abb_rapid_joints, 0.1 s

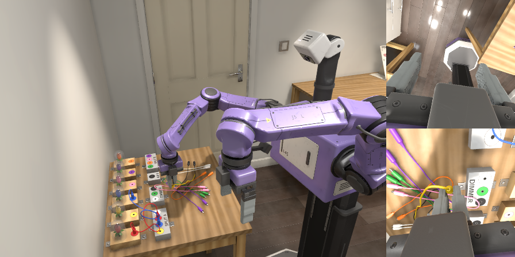R joints 107 39 66 85 -49 -97 -18, 571 -225 109, 0 -6 -100, 100 -2 0, 10. L joints 158 16 19 73 14 -109 48, 531 249 381, 0 0 -100, 0 -100 0, 94. Torso joints 760. Base. Camera 798 718 882, -30 -83 -47, -93 36 -6
T_ROB_R: MoveAbsJ [107.2,39.2,66.1,84.8,-48.5,-97.1,-17.6], vmax, fine, tool0;
T_ROB_R: g_MoveTo 10.3;
T_ROB_L: MoveAbsJ [157.8,15.8,19.5,73.5,13.5,-108.7,48.1], vmax, fine, tool0;
T_ROB_L: g_MoveTo 94.0;
Set_torso [759.6];
Set_base [0.0,0.0,0.0];

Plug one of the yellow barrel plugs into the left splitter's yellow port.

T_ROB_R: MoveAbsJ [106.1,38.8,67.7,82.2,-46.9,-89.9,-4.6], vmax, fine, tool0;
T_ROB_R: g_MoveTo 0.2;
T_ROB_L: MoveAbsJ [157.8,15.8,19.5,73.6,13.5,-108.7,48.2], vmax, fine, tool0;
